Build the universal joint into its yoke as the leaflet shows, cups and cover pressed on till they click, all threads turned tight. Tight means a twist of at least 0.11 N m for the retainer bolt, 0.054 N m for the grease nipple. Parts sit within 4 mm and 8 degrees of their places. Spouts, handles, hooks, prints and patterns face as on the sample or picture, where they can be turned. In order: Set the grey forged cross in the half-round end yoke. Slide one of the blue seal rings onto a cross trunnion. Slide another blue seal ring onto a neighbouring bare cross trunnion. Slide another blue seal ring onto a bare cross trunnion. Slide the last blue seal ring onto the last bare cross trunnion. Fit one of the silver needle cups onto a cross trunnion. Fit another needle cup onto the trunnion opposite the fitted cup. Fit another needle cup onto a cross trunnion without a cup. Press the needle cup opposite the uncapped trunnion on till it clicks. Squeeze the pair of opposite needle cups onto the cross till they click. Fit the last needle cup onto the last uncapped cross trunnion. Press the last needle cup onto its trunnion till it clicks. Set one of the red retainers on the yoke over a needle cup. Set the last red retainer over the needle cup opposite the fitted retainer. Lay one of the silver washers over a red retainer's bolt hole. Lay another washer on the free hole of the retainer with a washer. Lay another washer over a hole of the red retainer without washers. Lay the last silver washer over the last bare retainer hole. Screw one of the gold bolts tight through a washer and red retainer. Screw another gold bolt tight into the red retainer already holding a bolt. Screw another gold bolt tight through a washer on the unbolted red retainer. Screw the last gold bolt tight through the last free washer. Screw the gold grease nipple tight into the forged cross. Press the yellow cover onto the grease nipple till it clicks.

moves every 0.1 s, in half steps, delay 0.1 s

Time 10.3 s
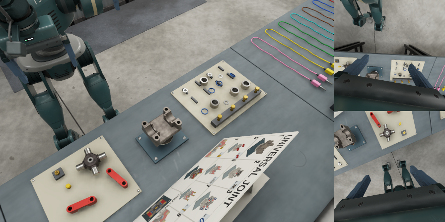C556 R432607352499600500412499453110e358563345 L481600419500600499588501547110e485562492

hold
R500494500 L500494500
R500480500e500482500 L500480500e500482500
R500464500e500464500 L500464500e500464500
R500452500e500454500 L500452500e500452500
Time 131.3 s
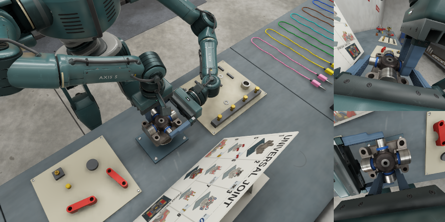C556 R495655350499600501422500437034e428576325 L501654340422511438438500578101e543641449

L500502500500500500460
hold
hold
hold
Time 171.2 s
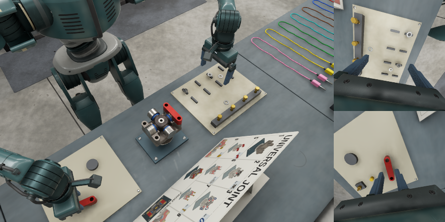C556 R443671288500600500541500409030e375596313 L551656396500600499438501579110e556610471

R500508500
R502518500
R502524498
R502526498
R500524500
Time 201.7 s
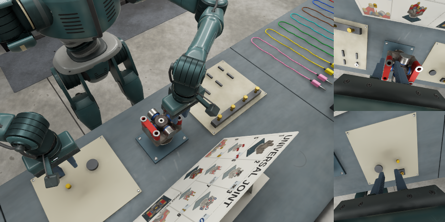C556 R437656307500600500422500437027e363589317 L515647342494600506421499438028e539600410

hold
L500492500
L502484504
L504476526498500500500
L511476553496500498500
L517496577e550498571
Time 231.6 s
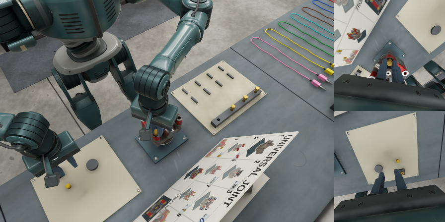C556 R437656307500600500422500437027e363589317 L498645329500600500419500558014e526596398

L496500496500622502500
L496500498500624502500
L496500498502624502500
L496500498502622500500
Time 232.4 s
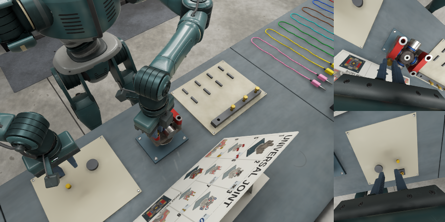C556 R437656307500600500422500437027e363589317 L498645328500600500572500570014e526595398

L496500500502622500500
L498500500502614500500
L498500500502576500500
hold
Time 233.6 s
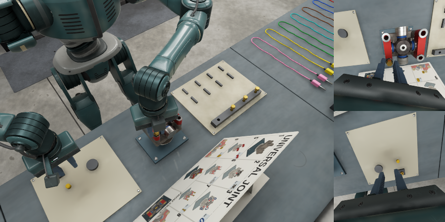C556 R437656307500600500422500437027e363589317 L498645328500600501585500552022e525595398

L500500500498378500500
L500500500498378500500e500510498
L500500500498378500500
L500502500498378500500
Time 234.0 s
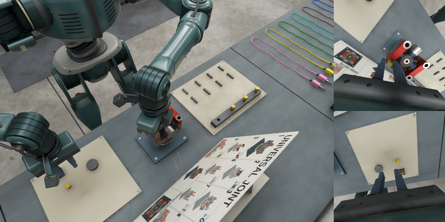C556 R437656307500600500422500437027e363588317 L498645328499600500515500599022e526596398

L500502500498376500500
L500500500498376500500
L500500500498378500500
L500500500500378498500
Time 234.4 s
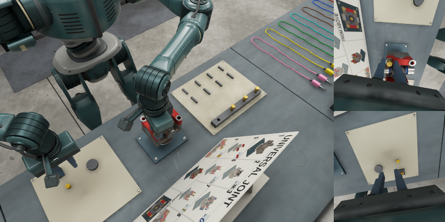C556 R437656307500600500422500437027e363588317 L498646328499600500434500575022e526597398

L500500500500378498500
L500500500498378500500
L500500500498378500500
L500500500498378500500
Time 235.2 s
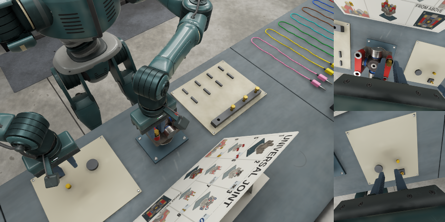C556 R437656307500600500422500437027e363588317 L498646328500600500437500422022e526597398

L500500500498376500500
L500500500500376500500
L500500500500378500500
L500500500498386500500
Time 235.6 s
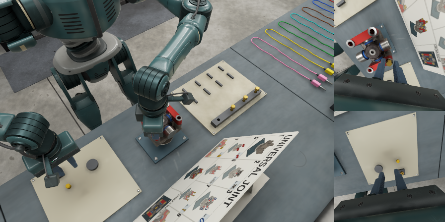C556 R437656307500600500422500437027e363588317 L498646328500600501520501402022e525597397

L500500500498426500500
L500500500500470500489
hold
hold
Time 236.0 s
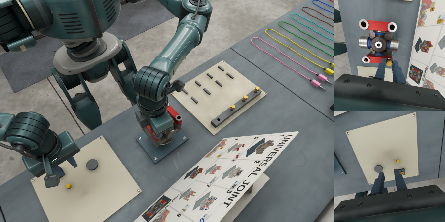C556 R437656307500600500422500437027e363588317 L498646328500600501551501414014e525598397

hold
L500500500500508500500
L500500500500548500497
L500500500500594500497
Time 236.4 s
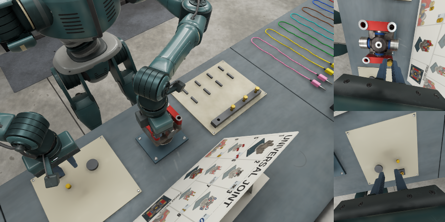C556 R437656307500600500422500437027e363588317 L498646328500600501539501408014e525597397

L500500500502618500497
L500500498502622500497
L500500498502622500500
L500500498502622502500
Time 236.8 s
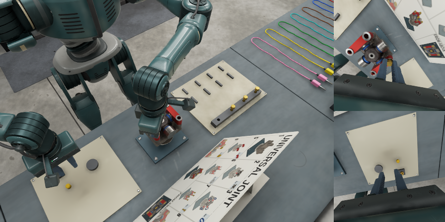C556 R437656307500600500422500437027e363588317 L498646329500600500457501410014e525597398

L500500498502622502500
L500500498500622500500
L500500498500622500500
L500500498502622500500
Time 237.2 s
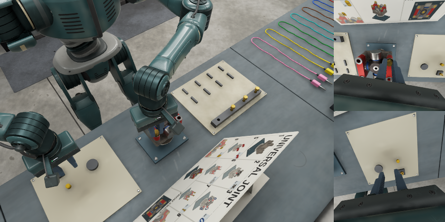C556 R437656307500600500422500437027e363588317 L498646329500600500407500465014e526596398

L500500498502624500500
L500500498502624502500
L498500498500622502500
L498500498500622502500
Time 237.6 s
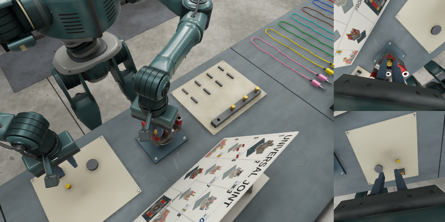C556 R437656307500600500422500437027e363588317 L498646329500600500419500558014e526596398

L498500498502622500500
L498500498502622500500
L498500498502622502500
L498500498502624502500
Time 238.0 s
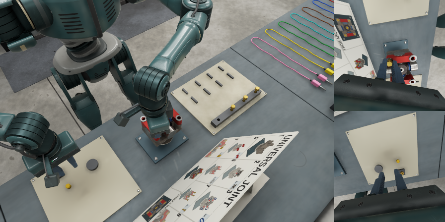C556 R437656307500600500422500437027e363588317 L498646329500600500492500600014e526596398

L498500500502624502500
L498500500502622500500
L498500500502622500500
L498500500502622500500
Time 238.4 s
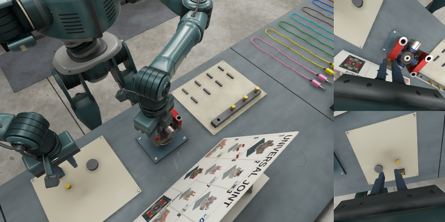C556 R437656307500600500422500437027e363588317 L498646328500600500571500570014e526595398

L498500500502622502500
L498500500502616502500
L500500500502574500500
L500500500502530500500
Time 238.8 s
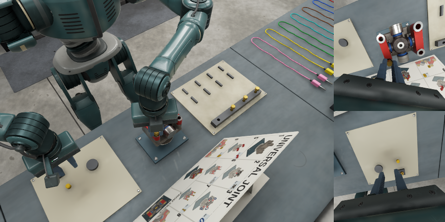C556 R437656307500600500422500437027e363588317 L498646328500600500600500503014e526595398

hold
L500500500500500500500
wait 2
L500500500500500500510
L500500500500492500508
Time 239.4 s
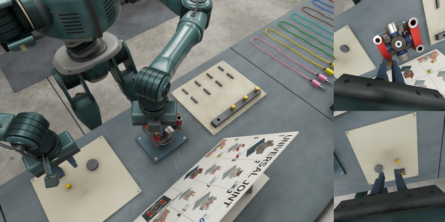C556 R437656307500600500422500437027e363588317 L498646328500600501600500501014e525595398

L500500500498452500500
L500500500498408498500
L500500500498382498500
L500500500498378500500
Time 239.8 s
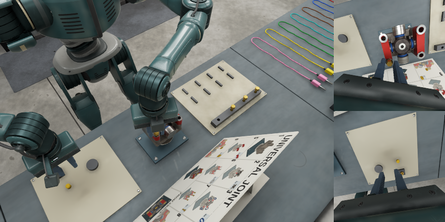C556 R437656307500600500422500437027e363588317 L498646328500600501591500542022e525595398

L500500500498378500500
L500500500498378500500
L500500500498378500500e500508498
L500500500498378500500
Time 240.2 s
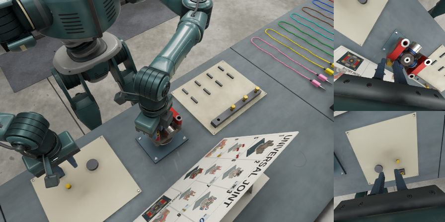C556 R437656307500600500422500437027e363588317 L498646328500600500536500593022e526595398

L500500500498376500500
L500500498498376500500
L500500498498378500500
L500500500498378500500
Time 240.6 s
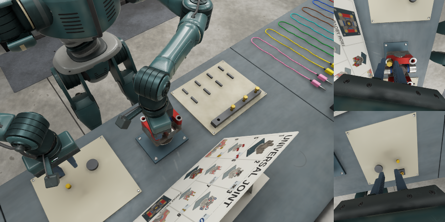C556 R437656307500600500422500437027e363588317 L498646328500600500451500587022e526596398

L500500500498378500500
L500500500500378500500
L500500500500378500500
L500500500498378498500
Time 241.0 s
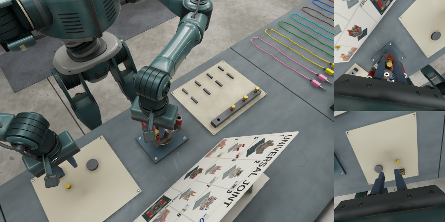C556 R437656307500600500422500437027e363588317 L498646328499600500400499509022e526597398

L500500500498378498500
L500500500498376500500
L500500500498376500500
L500500500498378500500
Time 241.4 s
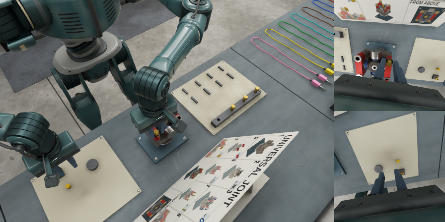C556 R437656307500600500422500437027e363588317 L498646328500600500430500429022e526597398

L500500502500378500500
L500500502500378500500
L500500500498378500500
L500500500498386498500
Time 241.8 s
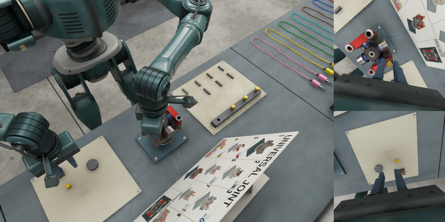C556 R437656307500600500422500437027e363588317 L498646328500600500509500400022e526597398

L500500500500426500500
L500500500500470500489
hold
L500500500
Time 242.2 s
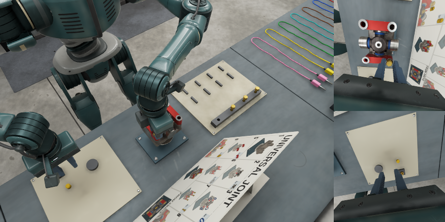C556 R437656307500600500422500437027e363588317 L498646328500600500551500414015e525597398

hold
L500500500500508500500
L500500500500546500497
L500500500502586500497
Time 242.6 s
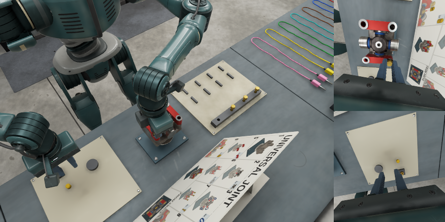C556 R437656307500600500422500437027e363588317 L498646328500600500547500411014e526597398

L500500498502608500497
L500500498502612500500
L500500498502614500500
L500500498502614500500
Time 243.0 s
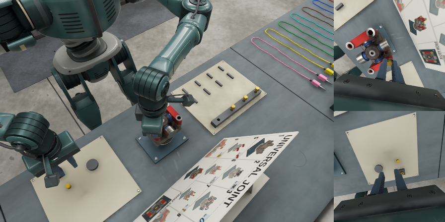C556 R437656307500600500422500437027e363588317 L497646329500600500473501404014e525597398

L500500498502614502500
L500500498500614502500
L500500498500614502500
L500500498500614500500
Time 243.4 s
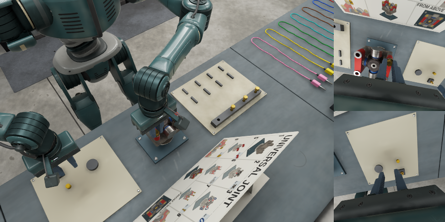C556 R437656307500600500422500437027e363588317 L498646329500600500411500454014e526596398

L500500498500612500500
L500500498502612500500
L500500498502614500500
L498500498502614500500
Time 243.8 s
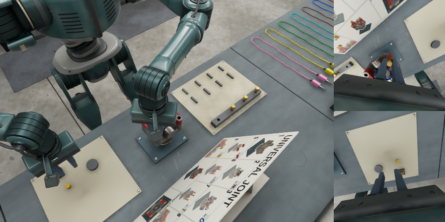C556 R437656307500600500422500437027e363588317 L498646329500600500405500531014e526596398

L498500498500614502500
L498500498502614502500
L498500498502614502500
L498500498502614500500
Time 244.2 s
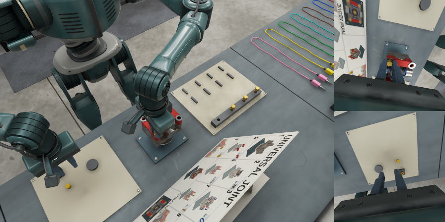C556 R437656307500600500422500437027e363588317 L498646329500600500458500591014e526596398

L498500498502612502500
L498500498502612502500
L498500498502614502500
L498500500500614500500
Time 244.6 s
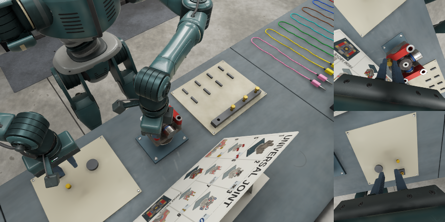C556 R437656307500600500422500437027e363588317 L498646328500600501536500593014e526595398

L498500500500614500500
L498500500502608500500
L498500500502580500500
L498500500502550500500
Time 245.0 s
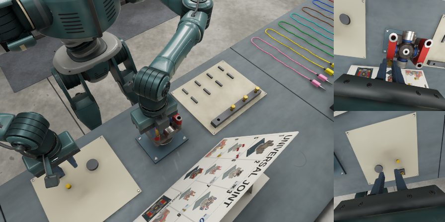C556 R437656307500600500422500437027e363588317 L498646328500600500591500542014e526595398

L498500500502532500500
L500500500502526500500
L500500500500516500500
hold
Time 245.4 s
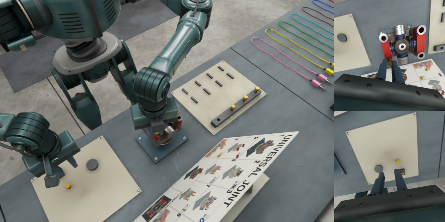C556 R437656307500600500422500437027e363588317 L498646328500600501598500520014e525595398

L500500500500502500500
hold
hold
L500500500500512500500
L500500500500520502500
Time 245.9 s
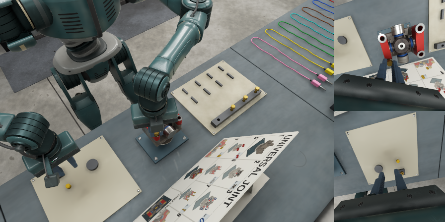C556 R437656307500600500422500437027e363588317 L498646328500600501599500517014e525595398

L500500500500516500500
L500500500500506500506
hold
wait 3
L500500500500510500500
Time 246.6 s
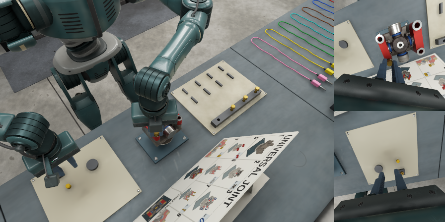C556 R437656307500600500422500437027e363588317 L498646328500600500599500510014e526595398

L500500500500520500500
hold
hold
hold
